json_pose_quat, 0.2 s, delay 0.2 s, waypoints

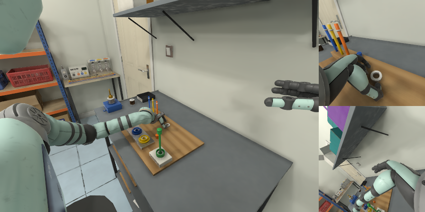R 423 -161 452, -16 99 -5, 99 15 -6, 81, tips 13 -10 103, 18 89 104, 3 90 105. L 628 343 22, 49 -38 -79, -60 -80 0, 32, tips 13 -8 93, 13 -69 93, 5 -37 62. Base. Camera 147 -207 548, 54 69 -48, 78 -63 -3
{"right": {"position": [0.423, -0.161, 0.452], "rotation": [0.538, -0.486, -0.536, -0.433], "gripper": 0.081, "thumb": [0.013, -0.010, 0.103], "index": [0.018, 0.089, 0.104], "middle": [0.003, 0.090, 0.105]}, "left": {"position": [0.628, 0.343, 0.022], "rotation": [0.106, 0.896, -0.300, 0.309], "gripper": 0.032, "thumb": [0.013, -0.008, 0.093], "index": [0.013, -0.069, 0.093], "middle": [0.005, -0.037, 0.062]}, "base": [0.000, 0.000, 0.000]}

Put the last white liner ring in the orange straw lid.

{"right": {"position": [0.424, -0.161, 0.452], "rotation": [0.536, -0.487, -0.536, -0.433]}, "left": {"position": [0.636, 0.336, 0.010], "rotation": [0.103, 0.897, -0.301, 0.306], "gripper": 0.018, "thumb": [0.014, -0.017, 0.091], "index": [0.014, -0.057, 0.092], "middle": [0.005, -0.037, 0.061]}}
